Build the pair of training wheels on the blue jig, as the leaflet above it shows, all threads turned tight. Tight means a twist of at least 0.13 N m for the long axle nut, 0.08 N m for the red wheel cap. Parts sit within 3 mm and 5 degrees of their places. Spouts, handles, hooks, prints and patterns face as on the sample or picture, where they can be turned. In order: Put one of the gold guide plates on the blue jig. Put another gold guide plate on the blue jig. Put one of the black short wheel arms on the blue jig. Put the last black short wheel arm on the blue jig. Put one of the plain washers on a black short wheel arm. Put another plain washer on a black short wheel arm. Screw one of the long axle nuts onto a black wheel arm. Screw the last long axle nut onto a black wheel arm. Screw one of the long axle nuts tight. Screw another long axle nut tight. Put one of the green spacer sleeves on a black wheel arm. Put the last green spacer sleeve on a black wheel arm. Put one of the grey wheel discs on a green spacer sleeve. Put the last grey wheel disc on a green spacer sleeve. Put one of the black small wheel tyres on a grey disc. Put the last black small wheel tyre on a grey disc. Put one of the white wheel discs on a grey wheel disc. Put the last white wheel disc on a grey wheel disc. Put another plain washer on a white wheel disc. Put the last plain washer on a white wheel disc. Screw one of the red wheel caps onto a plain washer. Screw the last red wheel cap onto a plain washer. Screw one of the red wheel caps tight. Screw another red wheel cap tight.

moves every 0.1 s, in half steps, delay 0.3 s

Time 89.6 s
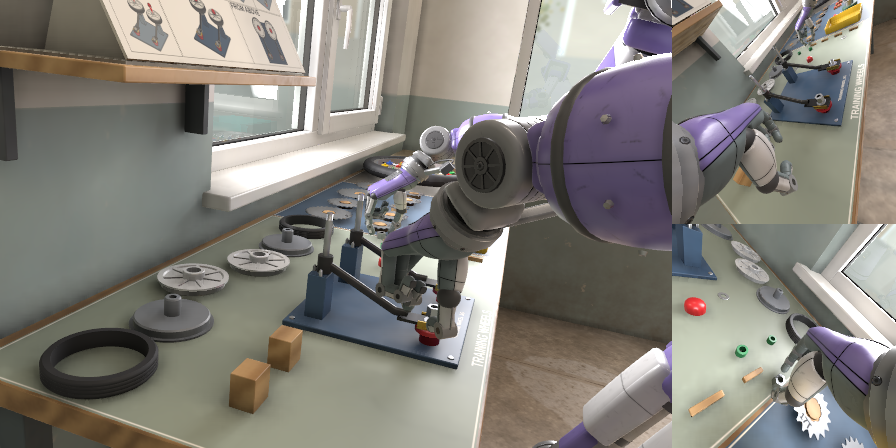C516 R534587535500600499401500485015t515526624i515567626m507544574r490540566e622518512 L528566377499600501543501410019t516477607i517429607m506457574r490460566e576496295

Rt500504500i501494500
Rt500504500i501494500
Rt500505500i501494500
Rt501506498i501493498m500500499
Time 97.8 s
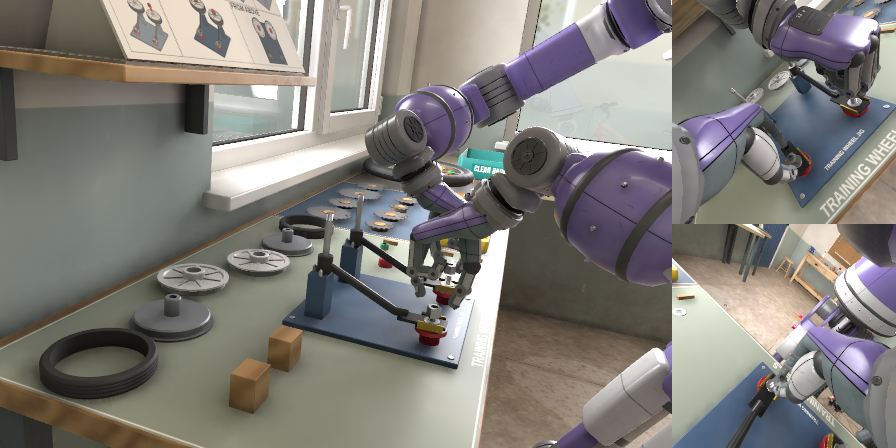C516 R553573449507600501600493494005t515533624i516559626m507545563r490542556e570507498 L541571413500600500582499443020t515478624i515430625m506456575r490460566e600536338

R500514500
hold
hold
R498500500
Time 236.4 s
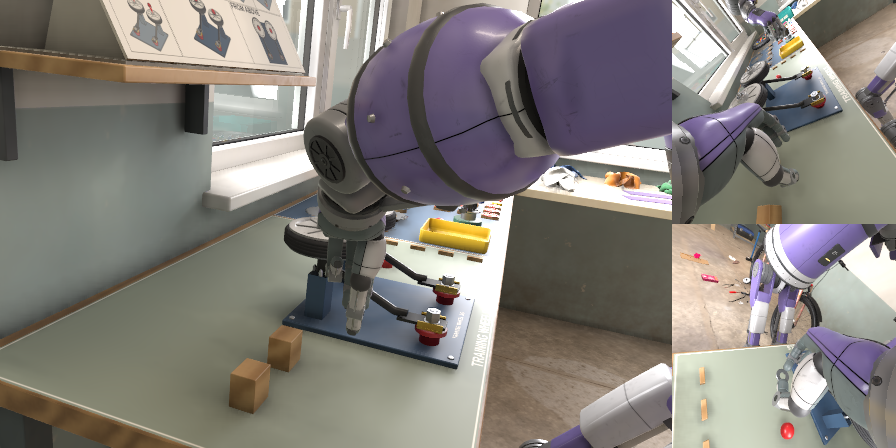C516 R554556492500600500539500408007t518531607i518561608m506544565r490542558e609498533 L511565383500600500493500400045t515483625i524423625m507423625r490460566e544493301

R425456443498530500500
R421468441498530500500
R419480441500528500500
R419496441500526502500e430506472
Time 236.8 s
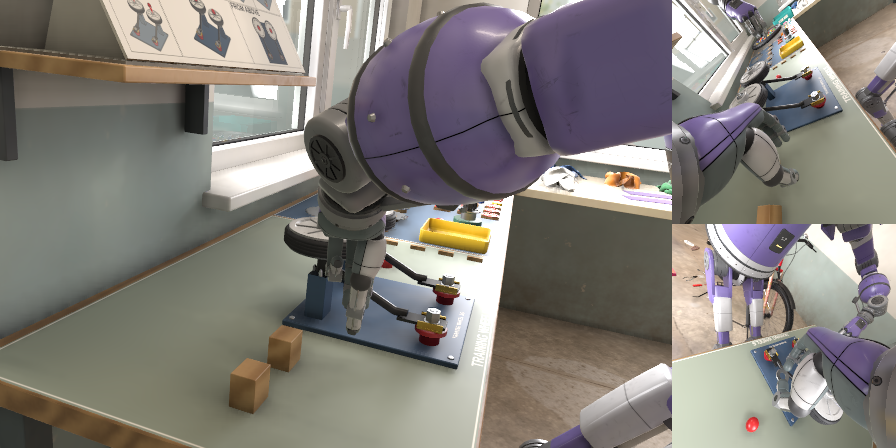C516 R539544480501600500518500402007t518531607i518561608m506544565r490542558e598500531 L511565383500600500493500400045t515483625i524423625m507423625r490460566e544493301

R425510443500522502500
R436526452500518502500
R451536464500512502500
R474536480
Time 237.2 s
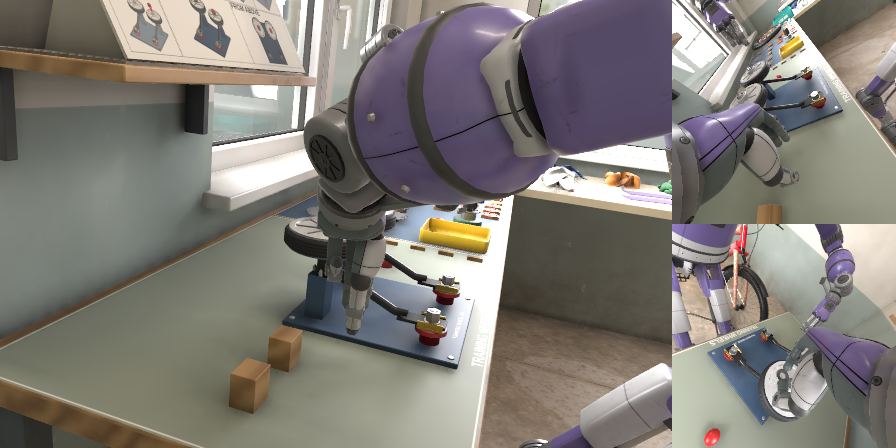C516 R524542469501600500500500400007t518531607i518561608m506544565r490542558e586501527 L511565383500600500493500400045t515483625i524423625m507423625r490460566e544493301

R489530491
R498518500
hold
hold
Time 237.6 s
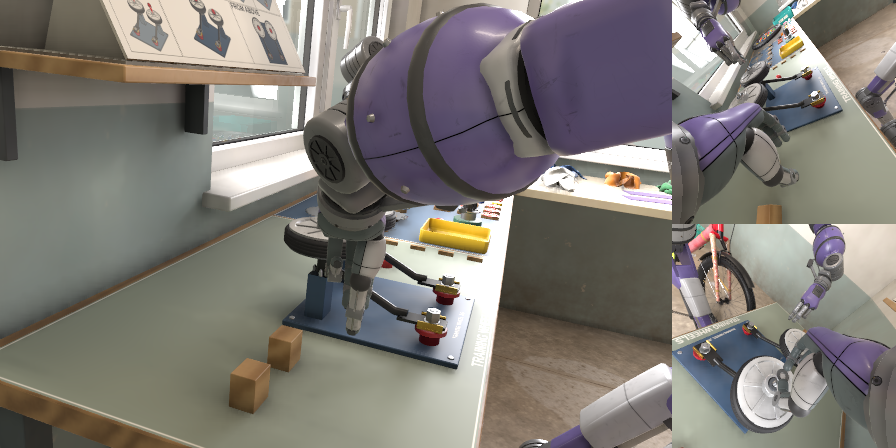C516 R515549462500600500493500400007t518531607i518561608m506544565r490542558e577505521 L511565383500600500493500400045t515483625i524423625m507423625r490460566e544493301

hold
R500500502
R498502504502500500500
R498504504
R500506502
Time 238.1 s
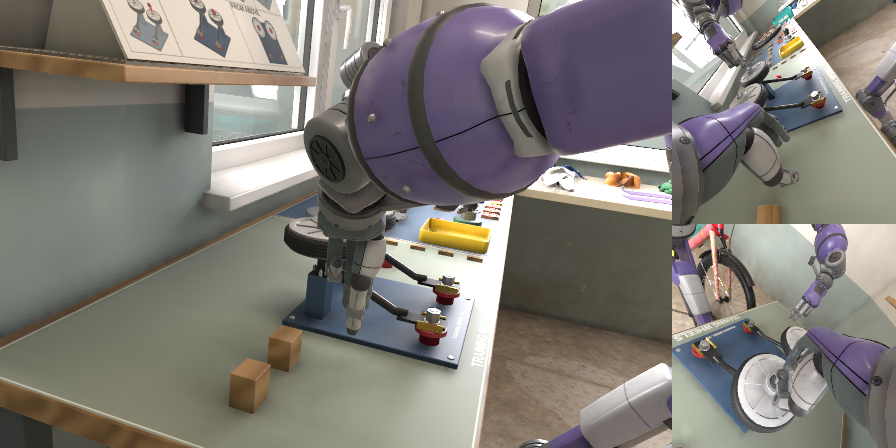C516 R515550462500600500493500400007t518531607i518561608m506544565r490542558e577506520 L511565383500600500493500400045t515483625i524423625m507423625r490460566e544493301

R502510500
R500514500
R500516500
R500516500
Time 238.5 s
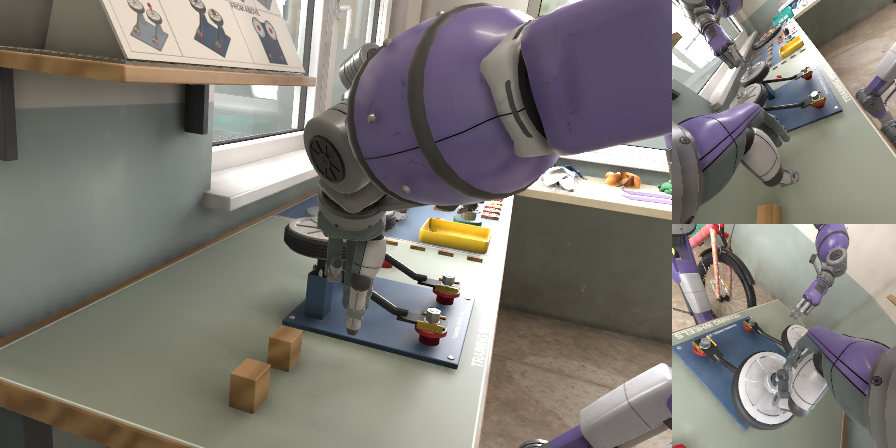C516 R514552462500600501493500400007t518531607i518561608m506544565r490542558e578506520 L511565383500600500493500400045t515483625i524423625m507423625r490460566e544493301

hold
hold
hold
Rt500501499i500497499
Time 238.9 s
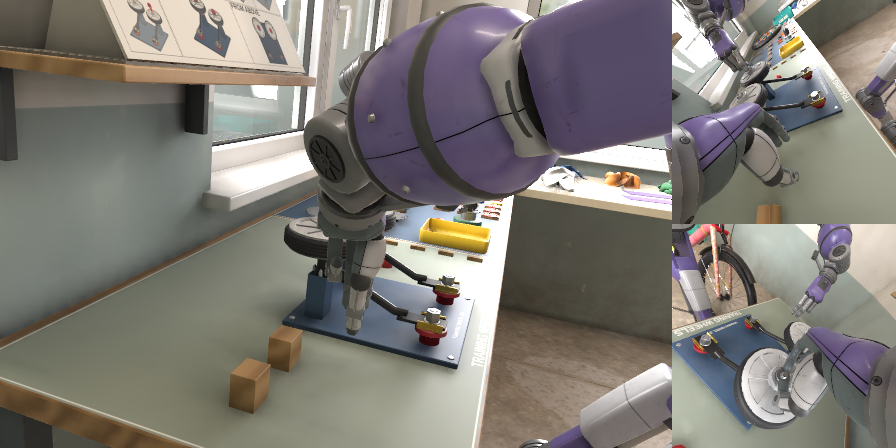C516 R514554462500600501493501400007t518531607i518561608m506544565r490542558e578507520 L511565383500600500493500400045t515483625i524423625m507423625r490460566e544493301

Rt501500500i500499500
Rt500499500i500501500
Rt500498500i500502500
R500490500t500497500i500503500
R500476500t499493500i499508500m500500504r500499503
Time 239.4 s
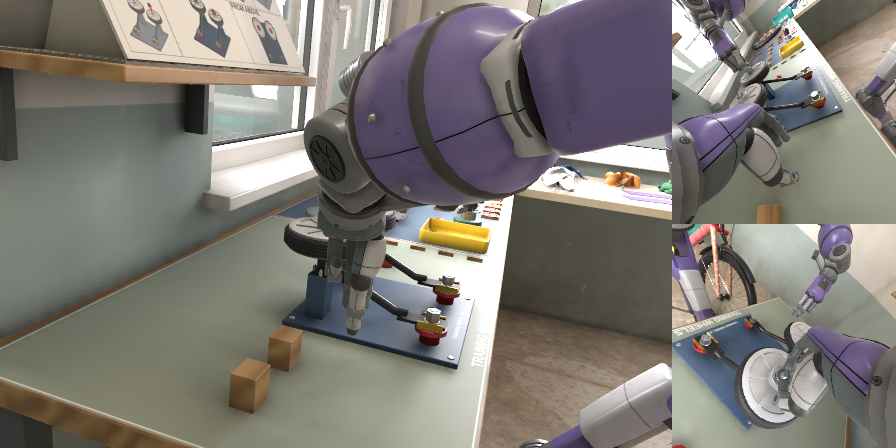C516 R514554462500600501493501400007t518531607i518562608m506544565r490542558e578508520 L511565383500600500493500400045t515483625i524423625m507423625r490460566e544493301

R500464500m500500506r500499505
R500460500m500500506r500499506
R500462500m500500505r500499505
R500474500500500498500m500500504
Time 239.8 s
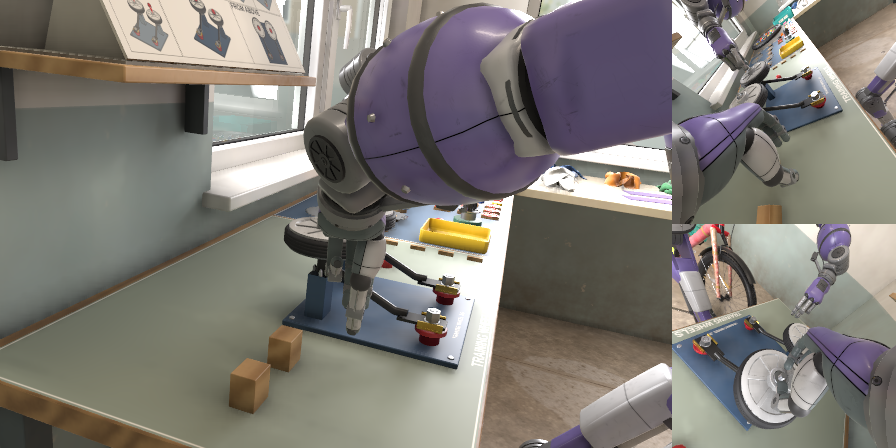C516 R514551462500600501493501400015t518525607i518567608m506544567r490541560e577506520 L511565383500600500493500400045t515483625i524423625m507423625r490460566e544493301

R498486500
R500496500
hold
R500500500
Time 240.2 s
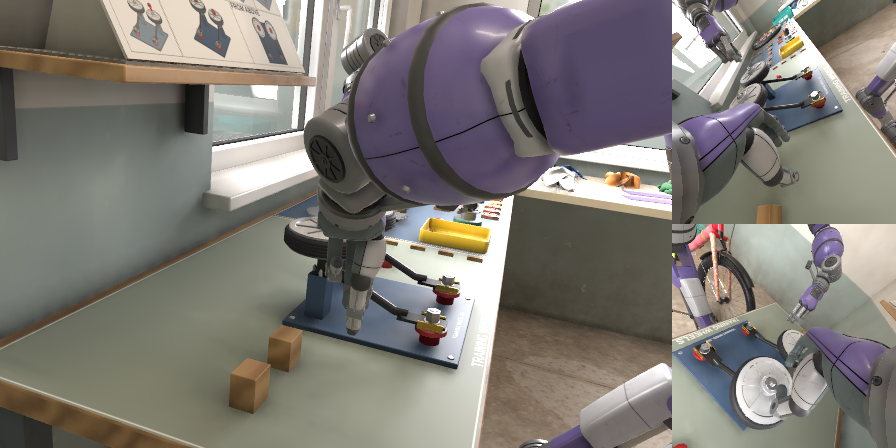C516 R514544462500600501493501400019t517523607i517570608m506543573r490540565e577504521 L511565383500600500493500400045t515483625i524423625m507423625r490460566e544493301

hold
Rt500498504i499504506m500500505
Rt501490513i500515515m499505523
Rt502477517i501527516m498529544
Rt498470511i504528508m498554543
Rt498476503i505515502m499551525
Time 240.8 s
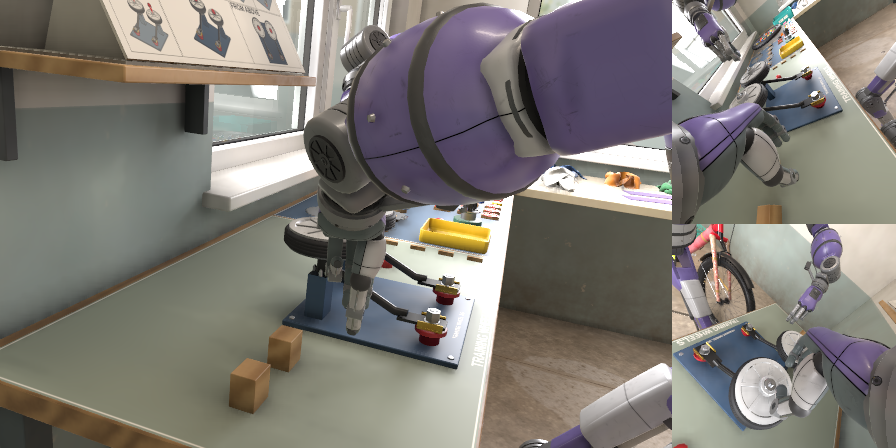C516 R514544462500600501493501400022t517521609i516573612m506543578r490540566e576504521 L511565383500600500493500400045t515483625i524423625m507423625r490460566e544493301

Rt497488499i506507499m503535506
Rt499495499m502515500
hold
Ri501503499
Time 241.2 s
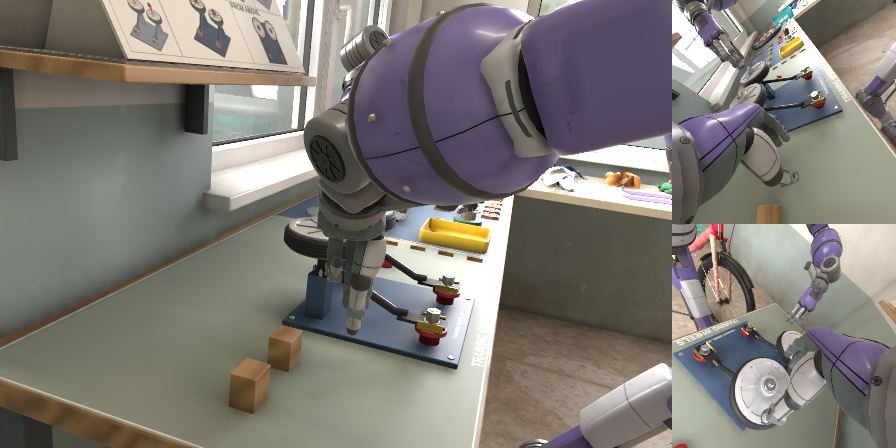C516 R514544462500600501493501400095t516490624i521604625m504596626r490540566e576504521 L511565383500600500493500400045t515483625i524423625m507423625r490460566e544493301

R502500502t500503501i500499500m500498500
R515500509t500508502i500494500m500492500e513492511
R532500519t500511501i500490500m500489500
R553508533t500512501m500489500
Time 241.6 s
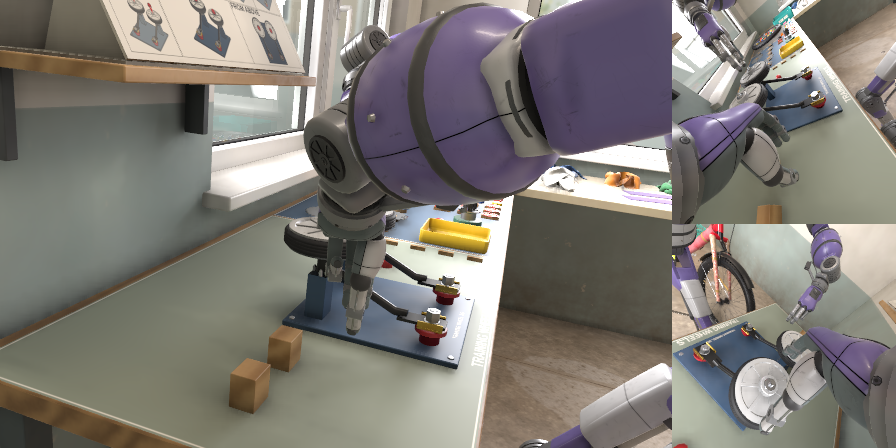C516 R514544462500600501493501400096t515488623i524602626m506605626r490540566e577504521 L511565383500600500493500400045t515483625i524423625m507423625r490460566e544493301

R566518544t500510500i500492499m500489500
R572526552t500510500i500490500m500488500
R571532556t500510500i500489500m501488500
R565542562t500510500i500496500m501495500
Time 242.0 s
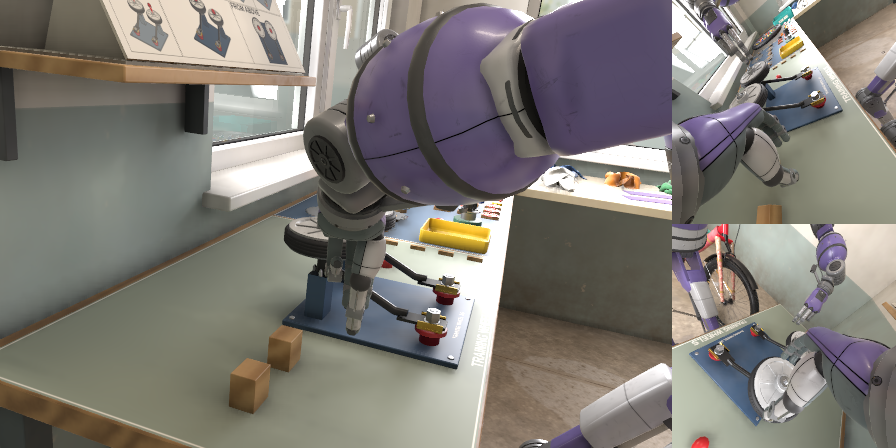C516 R525546469500600501493501400074t515502625i523590626m506591626r490540566e588503527 L511565383500600500493500400045t515483625i524423625m507423625r490460566e544493301

R551550563500502500500t500508500i500496500m500495500
R525562558t500502500i500496500
R500572550500500500500t500502500e508510499
R479580536t500503499m500497499
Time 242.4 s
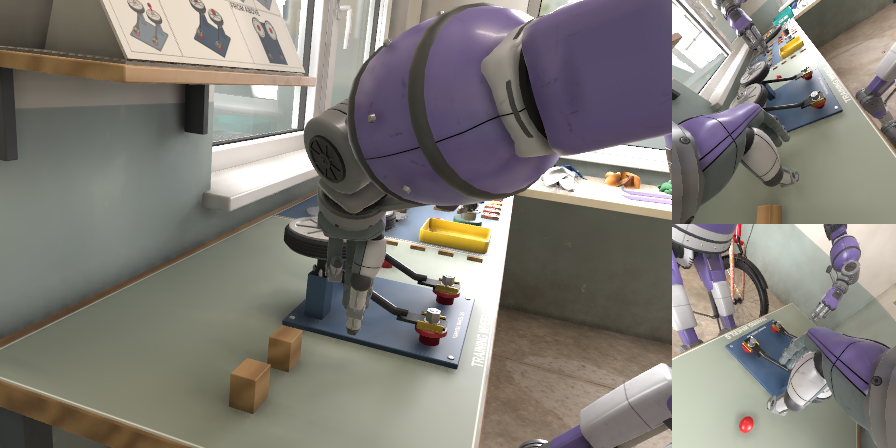C516 R537553481500600501493501400054t515513625i523582626m507581626r490540566e601502531 L511565383500600500493500400045t515483625i524423625m507423625r490460566e544493301

R466580521500500500500t500501500m500499500
R471574510
R482562502
R492544501
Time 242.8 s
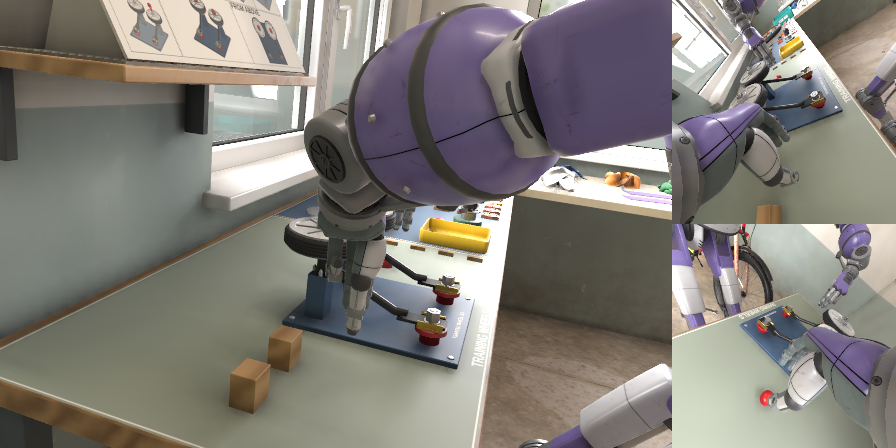C516 R536569490500600500492500400046t516517624i523578626m506577625r490540566e605504531 L511565383500600500493500400045t515483625i524423625m507423625r490460566e544493301

R498530500
R500514500
hold
hold
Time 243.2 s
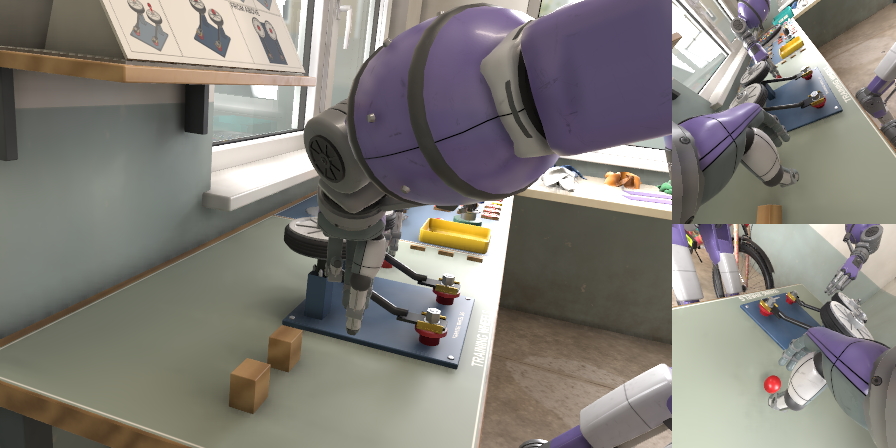C516 R533581491500600500492500400047t515515625i523577626m506578626r490540566e600512527 L511565383500600500493500400045t515483625i524423625m507423625r490460566e544493301

R500512500t500503500i500497500m500497500
R500524498t500505500i500495500m500494500
R500528498t500505500i500494500
R500522500t500505500i500494500m500494500
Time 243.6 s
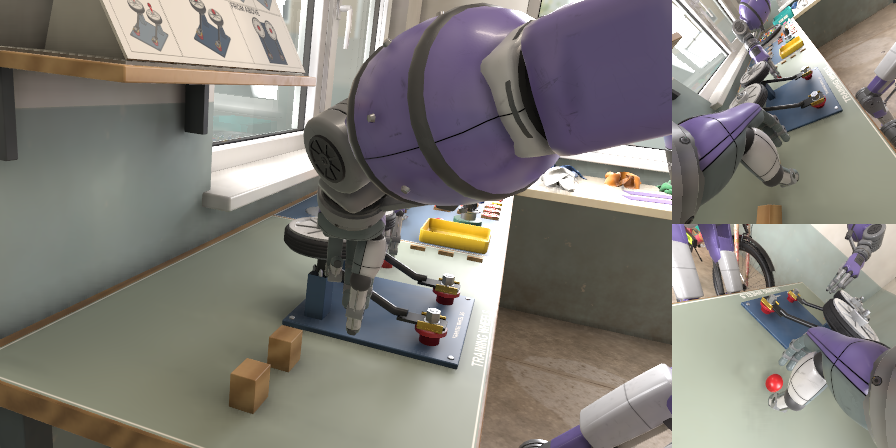C516 R533582491500600500492500400047t515516625i523577626m506578626r490540566e600512527 L511565383500600500493500400045t515483625i524423625m507423625r490460566e544493301

R500512500t500505500i500494500m500494500
Rt499505500i500494500m500494500
Rt499506500i500494500m500494500
Rt499507500i500494500m500494500
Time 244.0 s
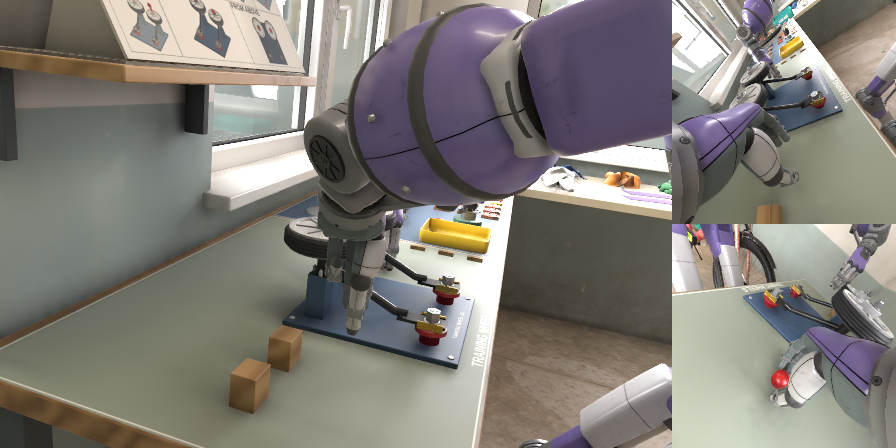C516 R533587491500600500492500400035t516521625i523570626m506570626r490540566e599514526 L511565383500600500493500400045t515483625i524423625m507423625r490460566e544493301

Rt500508499i500494499m500494499
Rt500509499i500494500m500494500
Rt500507498i500498499m500498499
Rt501514497i499495499m500496498r500501499
